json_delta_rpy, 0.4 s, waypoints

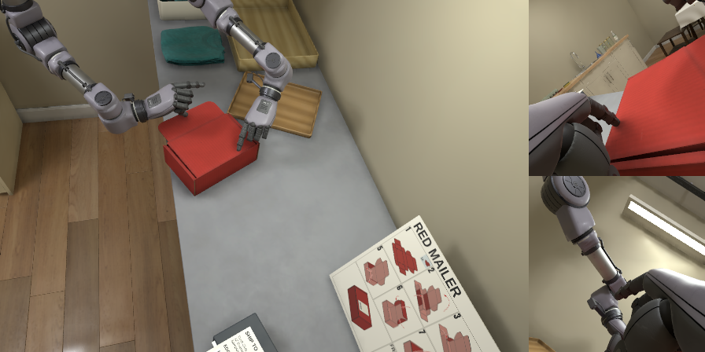R 452 21 156, 41 80 -45, 28 35 89, 72, tips 15 -12 123, 26 105 124, 5 44 74, -11 40 66, -27 37 60. L 627 86 80, 9 -25 -96, -31 91 -26, 69, tips 15 12 123, 25 -100 126, 5 -44 74, -11 -40 66, -27 -38 60. Base. Camera 1103 -559 986, -31 51 -80, 75 65 12

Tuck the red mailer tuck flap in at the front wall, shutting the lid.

{"right": {"position": {"x": 3.0, "y": 0.0, "z": -35.7}, "rotation": {"roll": -0.2, "pitch": 0.2, "yaw": 0.2}, "thumb": {"thumb_x": 0.1, "thumb_y": 0.3, "thumb_z": 0.2}, "index": {"index_x": 0.4, "index_y": -0.1, "index_z": 0.0}, "middle": {"middle_x": 0.0, "middle_y": 0.0, "middle_z": 0.1}, "ring": {"ring_x": -0.2, "ring_y": 0.0, "ring_z": 0.1}, "little": {"little_x": -0.3, "little_y": -0.1, "little_z": 0.1}}, "left": {"position": {"x": -3.6, "y": 1.5, "z": -7.3}, "rotation": {"roll": 1.3, "pitch": 0.7, "yaw": 0.3}, "grip": 0.56, "thumb": {"thumb_x": -0.2, "thumb_y": 0.3, "thumb_z": 0.5}, "index": {"index_x": -1.0, "index_y": 9.1, "index_z": 1.9}, "middle": {"middle_x": 0.0, "middle_y": 0.0, "middle_z": 0.1}, "ring": {"ring_x": 0.0, "ring_y": 0.0, "ring_z": 0.1}, "little": {"little_x": 0.0, "little_y": 0.0, "little_z": 0.1}}}
